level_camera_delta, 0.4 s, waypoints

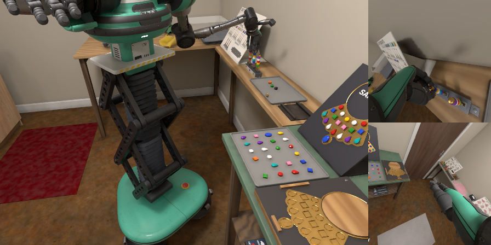R -225 71 418, 0 100 0, 70 0 -72, 30, tips 55 104 74, 27 143 97, 5 153 102, -18 145 97, -40 123 85. L 373 415 1328, -1 100 0, -50 -1 -87, 6, tips 15 -36 124, 21 -60 126, 4 -54 125, -12 -52 122, -28 -55 109. Base. Camera 1334, -2 55 84, 100 4 0

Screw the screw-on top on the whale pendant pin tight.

R500500500500500500499t500500500i500500500m500500499r500500500l500500500 L499500502500565500494t501491497i499506498m500501499r500500500l500501500 B500500500
